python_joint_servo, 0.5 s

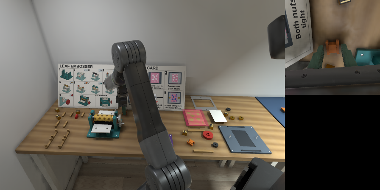R joints 12 47 77 0 56 113, 585 -182 28, 0 0 -100, -82 58 0, 37. Torso joints 438. Base. Camera -102 252 693, 63 -54 -56, -65 -76 0
arm.servo_j([0.217, 0.823, 1.347, 0.002, 0.974, 1.966])
arm.gripper.move(0.037)
torso.move(0.438)
base.move(0.000, 0.000, 0.000)

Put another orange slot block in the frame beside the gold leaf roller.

arm.servo_j([0.216, 0.833, 1.350, 0.002, 0.960, 1.967])
arm.gripper.move(0.018)
